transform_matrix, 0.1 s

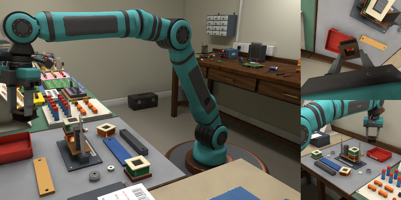R 930 -117 145, 15 6 -99, -35 94 0, 51. Base. Camera 1139 605 390, -68 -67 -31, -70 71 1
matrix: -0.924 -0.350 0.155 0.930 -0.345 0.937 0.055 -0.117 -0.164 -0.002 -0.986 0.145; gripper: 0.051
base: 0.000 0.000 0.000

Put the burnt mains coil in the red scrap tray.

matrix: -0.627 -0.771 0.109 0.949 -0.760 0.636 0.133 -0.140 -0.173 0.001 -0.985 0.131; gripper: 0.046
